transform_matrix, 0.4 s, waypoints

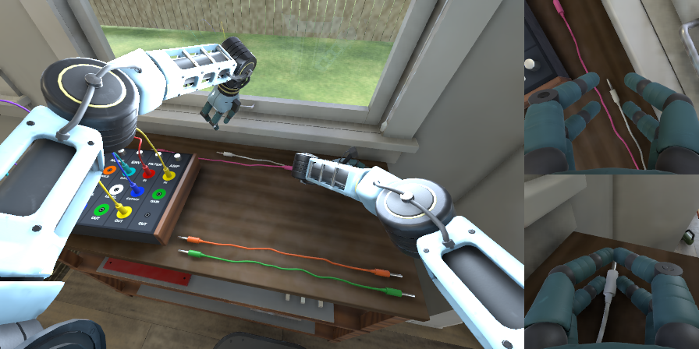R 621 -225 35, 30 -89 -34, -95 -32 0, 0, tips 19 -4 129, 19 8 129, -19 12 130, -19 -13 130. L 670 250 154, 21 41 -88, 89 -45 0, 25, tips 19 21 131, 19 -21 131, -19 -21 131, -19 21 131. Base. Camera 133 14 536, 65 12 -75, 18 -98 0
right matrix: 0.112 -0.947 0.301 0.621 -0.326 -0.321 -0.889 -0.225 0.939 0.002 -0.345 0.035; gripper: 0.000; thumb: 0.019 -0.004 0.129; index: 0.019 0.008 0.129; middle: -0.019 0.012 0.130; ring: -0.019 -0.013 0.130
left matrix: 0.400 0.892 0.213 0.670 0.789 -0.453 0.415 0.250 0.466 0.002 -0.885 0.154; gripper: 0.025; thumb: 0.019 0.021 0.131; index: 0.019 -0.021 0.131; middle: -0.019 -0.021 0.131; ring: -0.019 0.021 0.131
base: 0.000 0.000 0.000

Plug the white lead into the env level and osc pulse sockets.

right matrix: 0.116 -0.946 0.303 0.621 -0.334 -0.325 -0.885 -0.226 0.935 0.001 -0.353 0.039; thumb: 0.019 0.005 0.123; index: 0.019 -0.008 0.119; middle: -0.019 -0.009 0.119; ring: -0.019 0.006 0.120
left matrix: 0.393 0.897 0.204 0.670 0.796 -0.442 0.412 0.250 0.460 0.000 -0.888 0.155; gripper: 0.024; index: 0.019 -0.020 0.131
